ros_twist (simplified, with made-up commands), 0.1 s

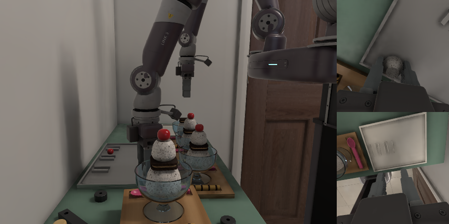R 338 -302 169, 0 0 -100, 0 -100 0, 31. L 481 134 25, 0 0 -100, 38 -92 0, 36. Base. Camera 448 701 272, -3 -98 -18, -100 3 1

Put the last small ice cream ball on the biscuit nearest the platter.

right_twist: {linear: {x: 0.000, y: 0.000, z: 0.000}, angular: {x: 0.00, y: 0.00, z: 0.00}}
right_gripper: {position: 0.031}
left_twist: {linear: {x: -0.002, y: 0.000, z: 0.101}, angular: {x: 0.00, y: 0.00, z: 0.00}}
left_gripper: {position: 0.034}
cmd_vel: {linear: {x: 0.000, y: 0.000}, angular: {z: 0.00}}
